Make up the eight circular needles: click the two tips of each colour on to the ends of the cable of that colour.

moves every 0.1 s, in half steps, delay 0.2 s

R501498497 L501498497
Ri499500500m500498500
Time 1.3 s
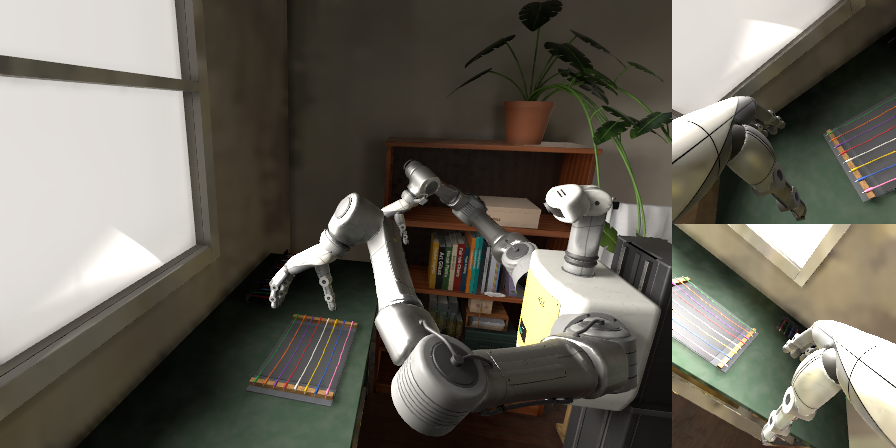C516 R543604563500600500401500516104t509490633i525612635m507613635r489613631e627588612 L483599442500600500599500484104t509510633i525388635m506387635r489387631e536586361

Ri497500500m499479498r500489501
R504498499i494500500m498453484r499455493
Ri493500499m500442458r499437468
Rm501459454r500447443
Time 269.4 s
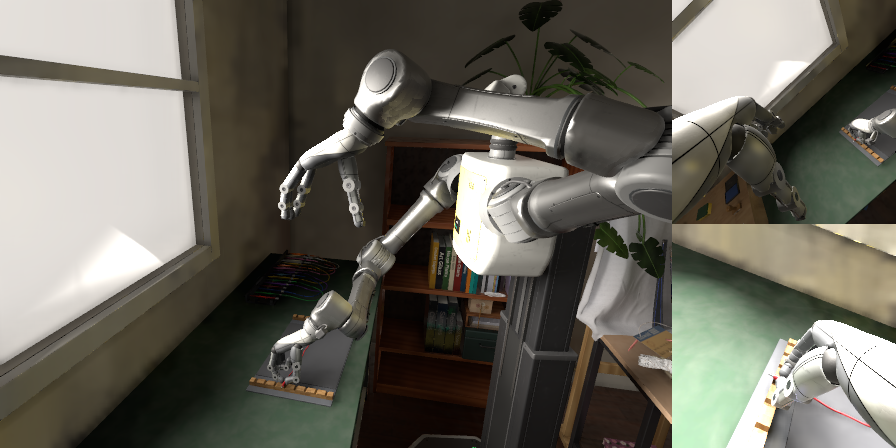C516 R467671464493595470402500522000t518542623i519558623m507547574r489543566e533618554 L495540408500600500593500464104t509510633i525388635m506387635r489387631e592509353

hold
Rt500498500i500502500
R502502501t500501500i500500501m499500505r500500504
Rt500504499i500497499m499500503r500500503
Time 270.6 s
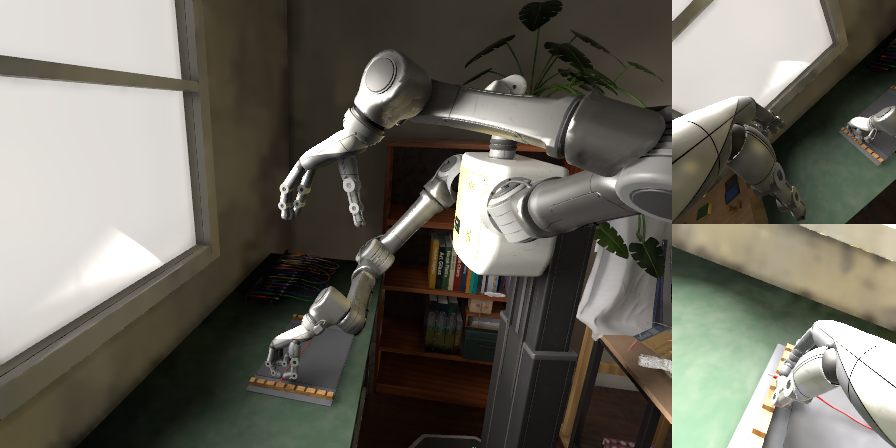C516 R466667464493595470402500522000t518543622i520558623m507548574r489544566e533617555 L495540408500600500593500464104t509510633i525388635m506387635r489387631e592509353

Rt500505498i500496498m500500497r500501497
Rt500504499i500497499m500500497
R499490502
R493468504t500504498e482484500
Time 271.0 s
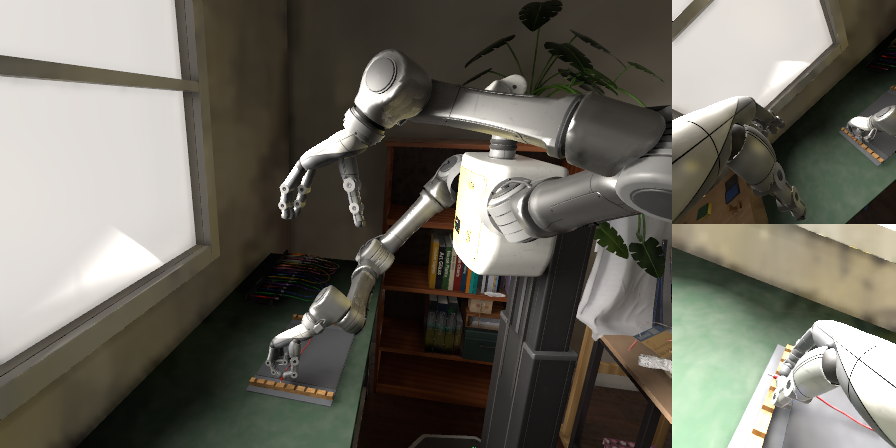C516 R466667464493595470402500522000t518543622i519558623m507548571r489545563e532617555 L495540408500600500593500464104t509510633i525388635m506387635r489387631e592509353

R483442508499500502500t500504498e475478508
R476418512494500510500e477478516
R472398513488500519500e479480525
R469386515484500526500t500505498i501495498e481482531
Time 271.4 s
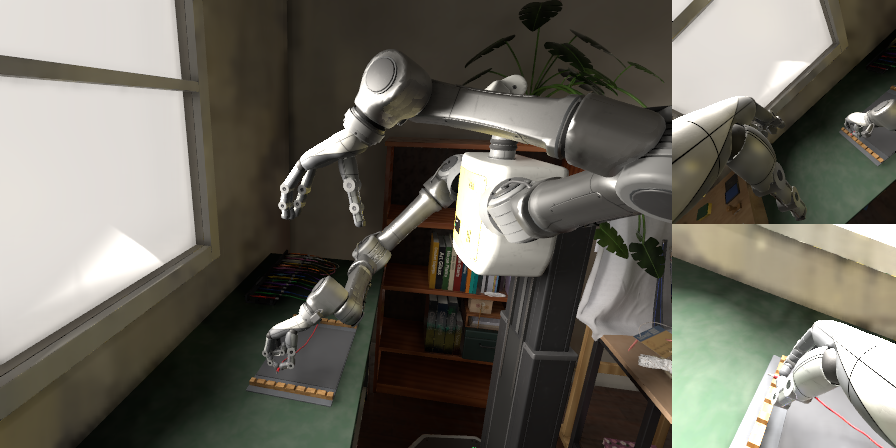C516 R463658465492595469402499522000t518543622i519558623m507548570r489545563e530615556 L495540408500600500593500464104t509510633i525388635m506387635r489387631e592509353

R469380515480500529500t500506498m500500499e483482533
R469378515481500531500t500507497i501494497r500501499e484482530
R470378519481502533500t500508497i501493497m500501498r500501498e486482528
R470378523481500535500t501509496i502492496e486482530
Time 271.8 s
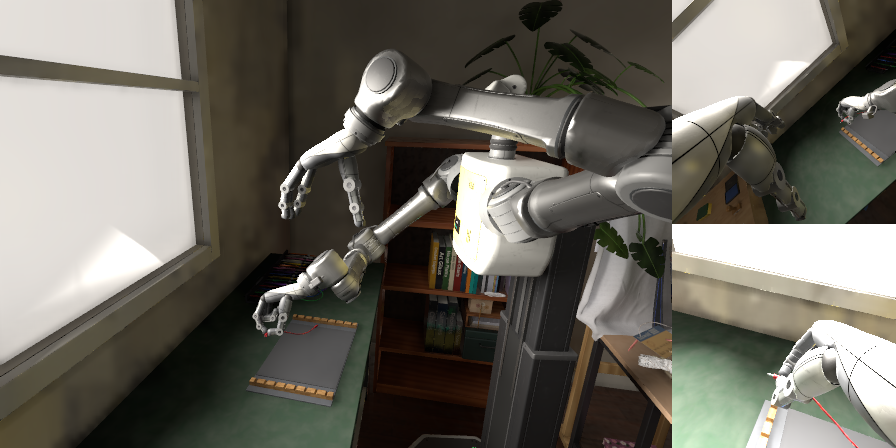C516 R455633467474587458404483523000t518543622i520558623m507548570r489545563e526611563 L495540408500600500593500464104t509510633i525388635m506387635r489387631e592509353

R477390526484500530500t501510496i502491495e490484529
R492418535489500523500t501510496e497490531
R505456550495502515500t501510496m500500499e506498546
R519504576503502503500t501510496e519508565
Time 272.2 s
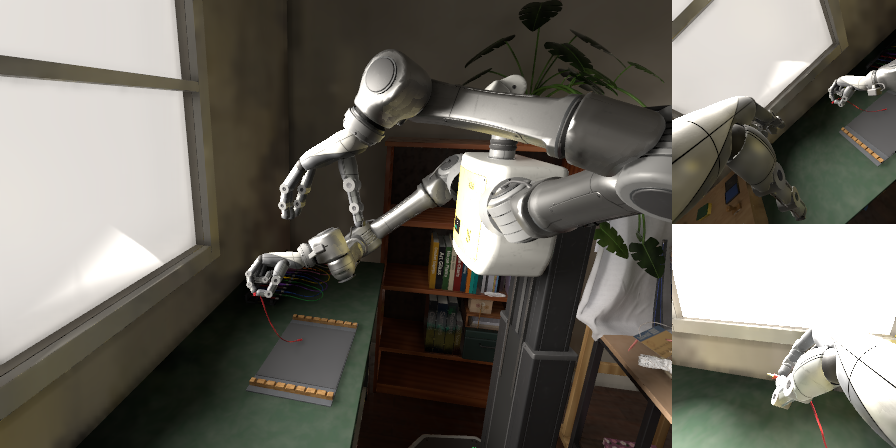C516 R449608472456573449410464526000t518543622i520558624m507549568r489546561e523607570 L495540408500600500593500464104t509510633i525388635m506387635r489387631e592509353

R528536596509502494500t501510496e531510581
R529546608512502491500t501510496e538506592
R525546615514502489500e539498596
R519544619512502489500e542492595
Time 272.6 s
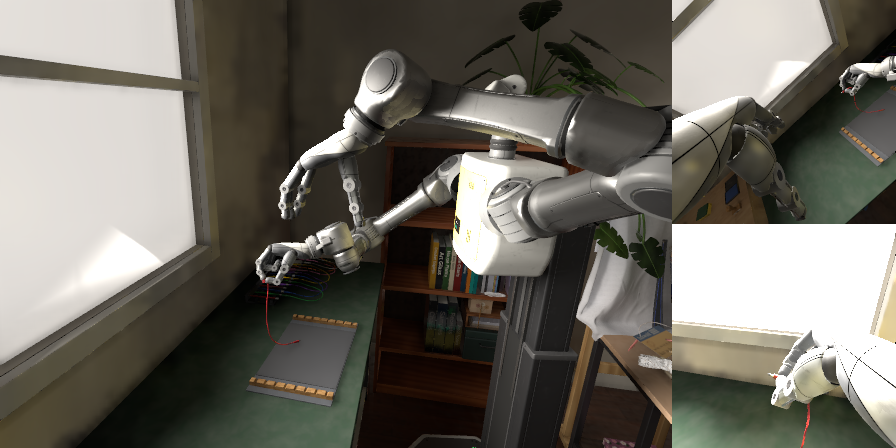C516 R453610489454575452411462526000t518543622i520558624m507549567r489546561e527608584 L495540408500600500593500464104t509510633i525388635m506387635r489387631e592509353

R517542619507512488500e546494582
R516540622501534485500t501507497i501494497e547512553
R515540620494550485500t501508496i501493496e547526526
R515540618492558483500t501509496i501492496e544530512
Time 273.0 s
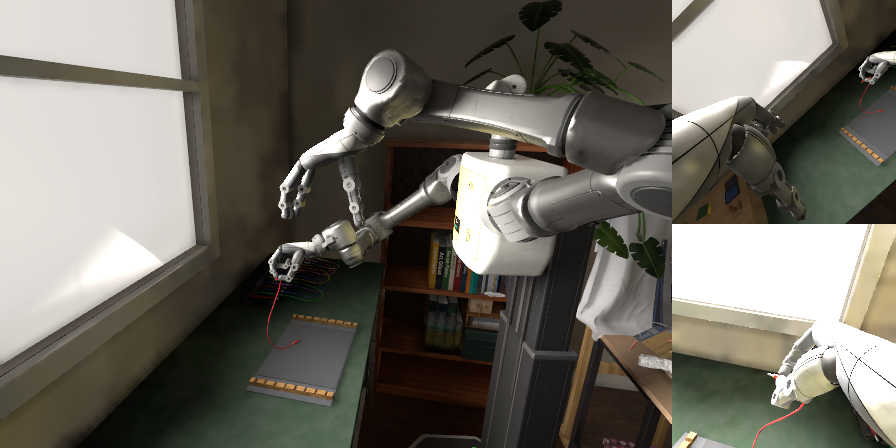C516 R457620515457581460410468531000t518543622i520558624m507549567r489546561e537607604 L495540408500600500593500464104t509510633i525388635m506387635r489387631e592509353

R515542618494560483500t501510496i501491495e540528505
R513546618494560483500t501510496e535526500
R513550618494560483500t501510496e530524497
R512554616496560481500t501510495e522524491
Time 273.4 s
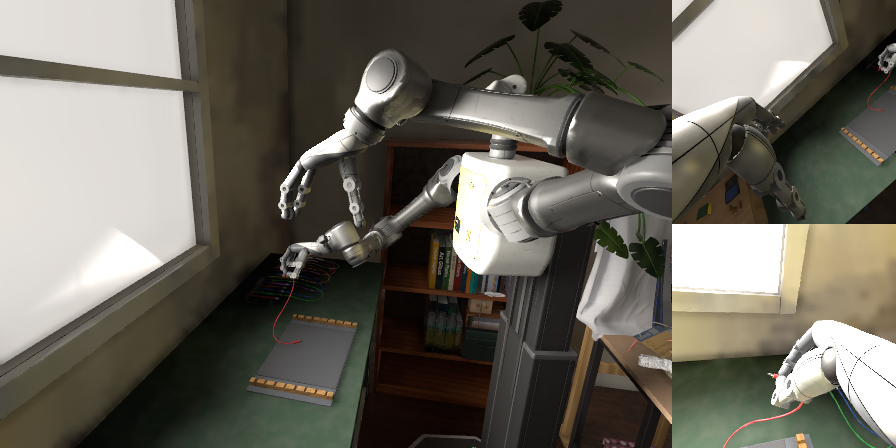C516 R459629542454585474428481567000t518543622i520558623m507549567r489546561e547613609 L495540408500600500593500464104t509510633i525388635m506387635r489387631e592509353

R512558612495562479500t501510495e517522486
R511564608495562479500t501510495e510520481
R508566607495560477500t501510496e503516477
R506572605497560476500e493514471
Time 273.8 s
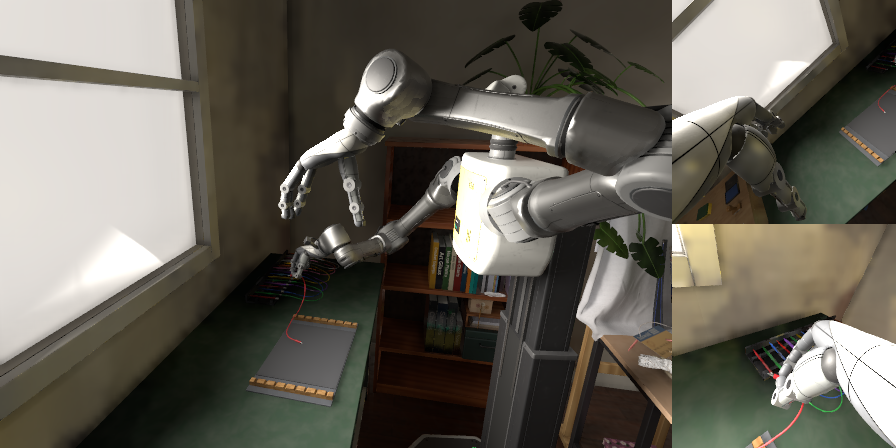C516 R462641567458590489462494592000t518543622i519558623m507549567r489546561e554618609 L495540408500600500593500464104t509510633i525388635m506387635r489387631e592509353

R501578600497560478500e484510467
R493584596496558484500t501510496e477506464
R486580583498548492500t501510496e474502469
R479566562501526496500t501510496
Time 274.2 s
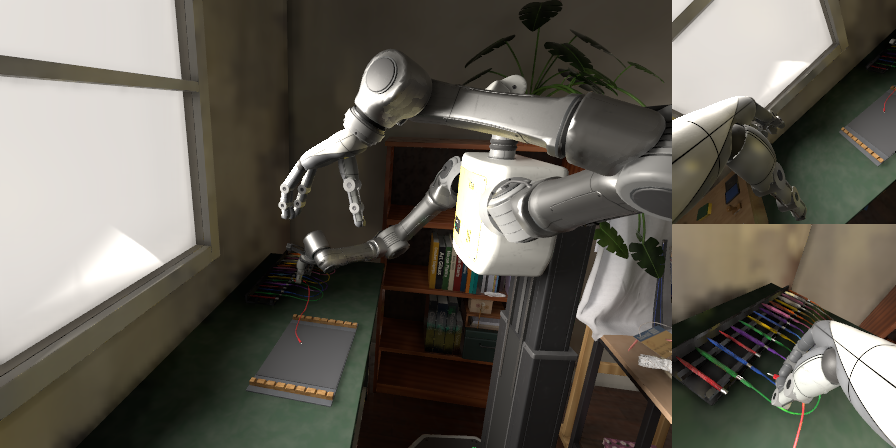C516 R462658590471596501505500600000t518543622i519558623m507549567r489546561e554621604 L495540408500600500593500464104t509510633i525388635m506387635r489387631e592509353

R476544540t501510495
R480522521t501510495
R489510507t501510496
R496502501t501509496i502492496
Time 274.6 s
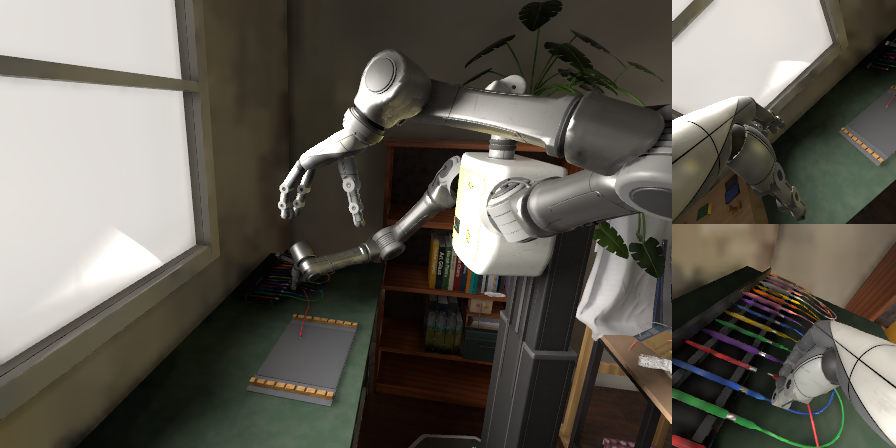C516 R458671602475597506522500598000t518543622i519558623m507549567r489546561e550620600 L495540408500600500593500464104t509510633i525388635m506387635r489387631e592509353

Rt500506498i501495498
Rt500505498i500497498m500500501
Rt500505498m500500502r500500501
Rt500505498
